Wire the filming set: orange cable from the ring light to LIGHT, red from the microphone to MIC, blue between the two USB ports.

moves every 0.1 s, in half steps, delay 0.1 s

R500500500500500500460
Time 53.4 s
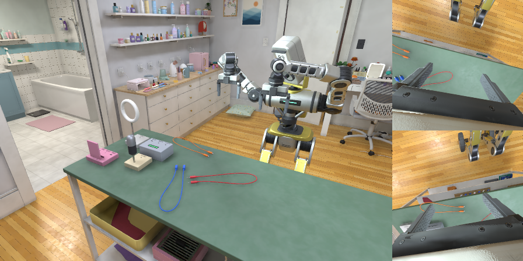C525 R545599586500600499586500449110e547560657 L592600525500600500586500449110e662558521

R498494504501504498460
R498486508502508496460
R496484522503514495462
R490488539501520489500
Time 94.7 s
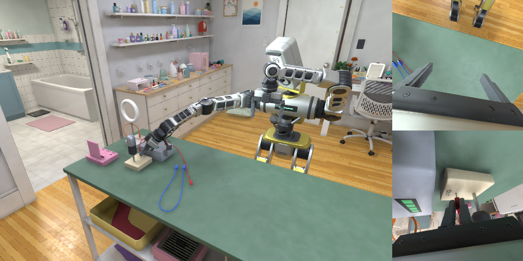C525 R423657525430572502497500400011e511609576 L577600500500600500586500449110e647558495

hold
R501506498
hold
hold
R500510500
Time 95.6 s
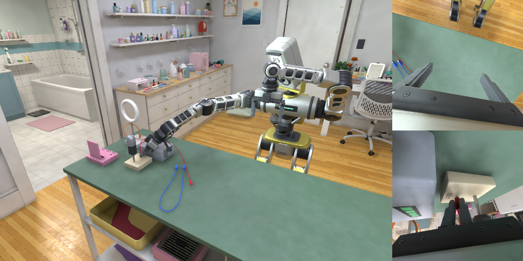C525 R423659525430571502497499400011e511610576 L577599500500600500586500449110e647558495

R500528500
R500530500
R500524500
hold
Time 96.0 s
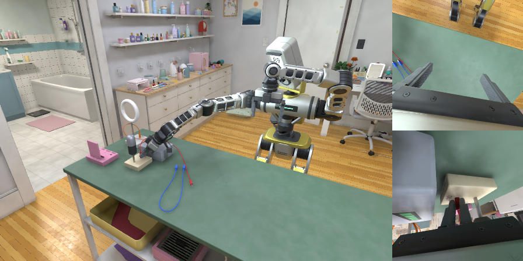C525 R422660525429571502497499400011e511611575 L577599500500600500586500449110e647558495

R500522500
R500512500
R500504500
R500500500
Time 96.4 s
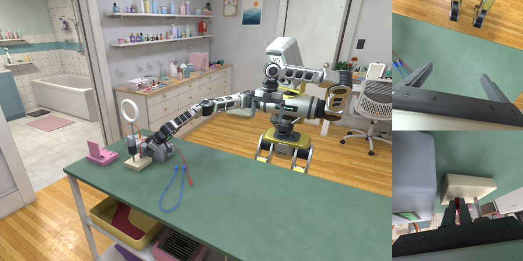C525 R422660525430571502497500400011e511611576 L577600500500600500586500449110e647558495

R501498498
hold
hold
R503498499500500500521
hold
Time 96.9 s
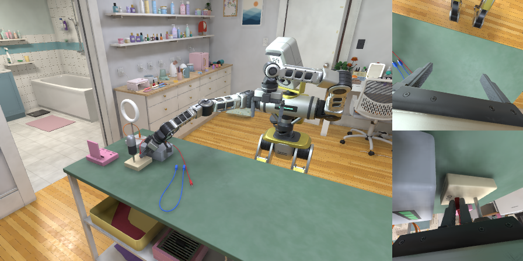C525 R422660525430572502497500400011e511610575 L577600500500600500586500449110e647558495

R500498500
hold
R502492501
R507476499
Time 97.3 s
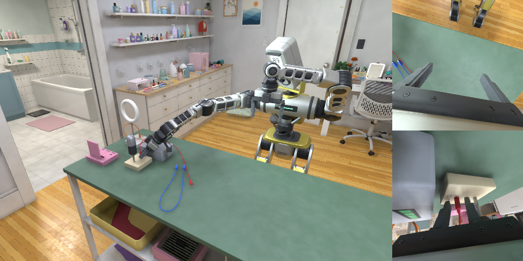C525 R423660525430572502497500400032e511610576 L577600500500600500586500449110e647558495

R513454502
R518434509501502503500
R517420524504504506500
R511412541505504509500
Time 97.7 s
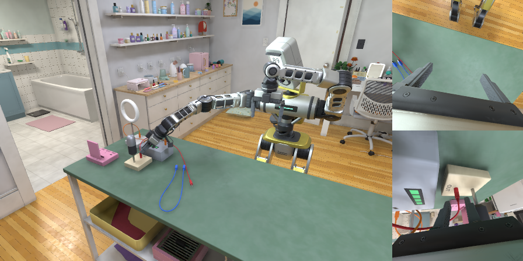C525 R426648526429571503497500400032e509603583 L577600500500600500586500449110e647558495

R510414543
R516424530495500502500
R518448522493498497500
R513482524498496490500
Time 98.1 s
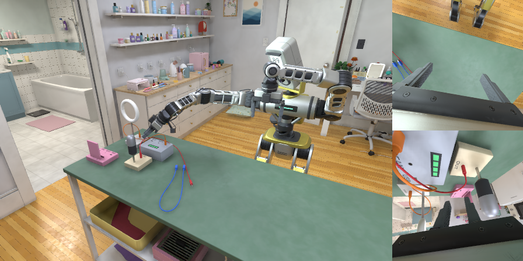C525 R429630534427568502496499400032e507597595 L577600500500600500586500449110e647558495

R506502521502496492500
R502504510502498496500
hold
hold
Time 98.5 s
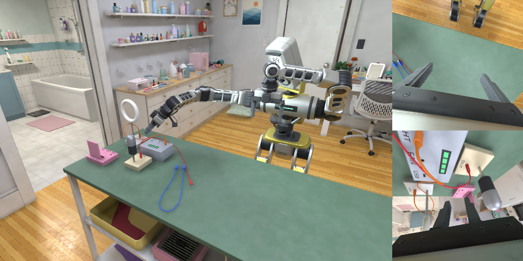C525 R430630538430572501498500400032e507597598 L577600500500600500586500449110e647558495

hold
R499498502 L500496500
R499486502e500480500 L500486500e500484500
R500470500e500464500 L500470500e500466500
